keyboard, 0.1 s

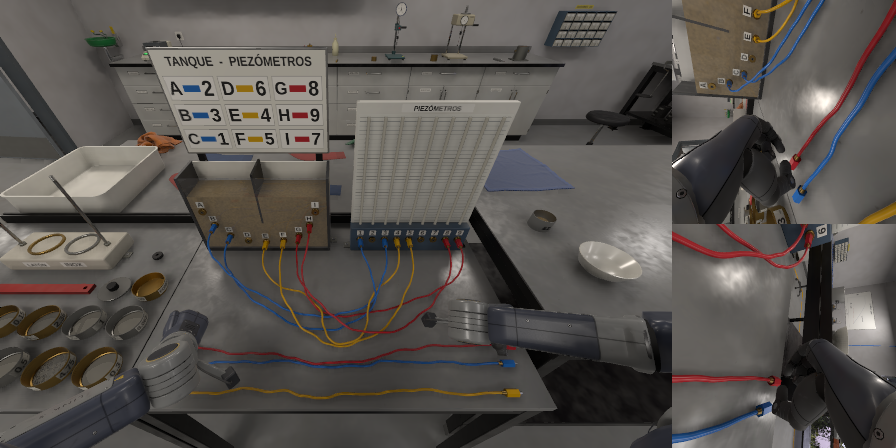R 391 595 264, 54 78 -31, 51 0 86, 6, tips 17 32 106, 18 63 108, 6 43 74, -10 40 66, -21 39 60. L -352 595 265, -61 79 5, -9 -1 -100, 4, tips 17 -33 106, 18 -61 108, 6 -43 74, -10 -40 66, -21 -39 60. Base. Head 0 41. Camera 622, 0 66 75, 100 0 0

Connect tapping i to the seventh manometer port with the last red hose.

R> f7 L> f7 s1 z2
